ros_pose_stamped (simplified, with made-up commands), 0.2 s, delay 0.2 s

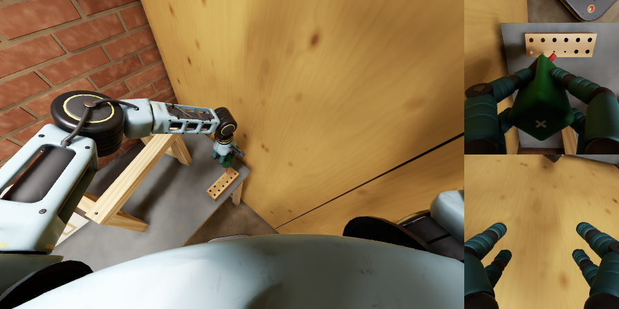R 445 -62 1557, 35 -28 -90, 64 77 1, 78, tips 19 -47 131, 19 47 131, -19 47 131, -19 -47 131. L 464 -29 1003, 2 0 -100, -63 77 -2, 16, tips 21 15 128, 19 -17 129, -19 -17 129, -19 17 129. Base. Camera 121 -9 1595, 51 -7 -86, -13 -99 0
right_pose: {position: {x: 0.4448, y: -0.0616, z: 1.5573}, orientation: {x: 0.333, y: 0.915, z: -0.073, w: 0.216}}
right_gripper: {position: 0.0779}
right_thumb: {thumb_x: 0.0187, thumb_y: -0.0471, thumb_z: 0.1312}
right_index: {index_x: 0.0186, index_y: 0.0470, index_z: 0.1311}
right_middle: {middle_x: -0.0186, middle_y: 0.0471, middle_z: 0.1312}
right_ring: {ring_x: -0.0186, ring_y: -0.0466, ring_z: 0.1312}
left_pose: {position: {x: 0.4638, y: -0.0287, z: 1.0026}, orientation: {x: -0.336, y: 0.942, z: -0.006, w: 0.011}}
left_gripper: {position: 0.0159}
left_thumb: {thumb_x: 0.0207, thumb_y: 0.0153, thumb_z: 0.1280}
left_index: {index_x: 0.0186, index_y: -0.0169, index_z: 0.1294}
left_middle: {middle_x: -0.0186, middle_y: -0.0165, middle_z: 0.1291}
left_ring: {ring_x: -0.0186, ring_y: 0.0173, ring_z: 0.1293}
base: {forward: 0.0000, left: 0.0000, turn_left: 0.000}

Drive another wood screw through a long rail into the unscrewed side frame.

right_pose: {position: {x: 0.4445, y: -0.0615, z: 1.5577}, orientation: {x: 0.333, y: 0.915, z: -0.073, w: 0.216}}
right_gripper: {position: 0.0774}
right_thumb: {thumb_x: 0.0188, thumb_y: -0.0469, thumb_z: 0.1312}
right_index: {index_x: 0.0186, index_y: 0.0466, index_z: 0.1311}
right_middle: {middle_x: -0.0186, middle_y: 0.0469, middle_z: 0.1311}
right_ring: {ring_x: -0.0186, ring_y: -0.0469, ring_z: 0.1312}
left_pose: {position: {x: 0.4640, y: -0.0290, z: 1.0344}, orientation: {x: -0.336, y: 0.942, z: -0.006, w: 0.012}}
left_gripper: {position: 0.0013}
left_thumb: {thumb_x: 0.0187, thumb_y: -0.0194, thumb_z: 0.1042}
left_index: {index_x: 0.0186, index_y: 0.0325, index_z: 0.0823}
left_middle: {middle_x: -0.0186, middle_y: 0.0323, middle_z: 0.0822}
left_ring: {ring_x: -0.0186, ring_y: -0.0326, ring_z: 0.0822}
base: {forward: -0.0001, left: -0.0001, turn_left: -0.001}
